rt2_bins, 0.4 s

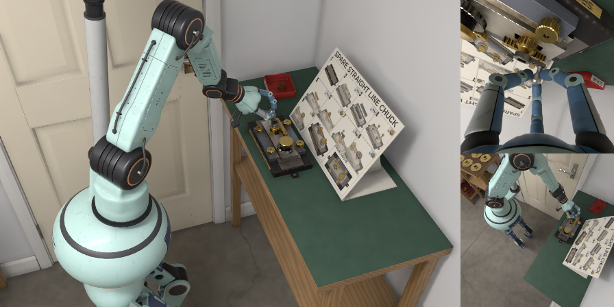R 461 317 98, 76 9 -64, -8 100 5, 15, tips 0 -16 146, 12 7 144, -15 7 144. Base. Camera 84 -984 1215, 13 70 -70, 98 -18 -1

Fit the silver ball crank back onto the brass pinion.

0 127 128 124 135 131 129 254 128 129 128 129 128 129 128 128 128 128 128 128
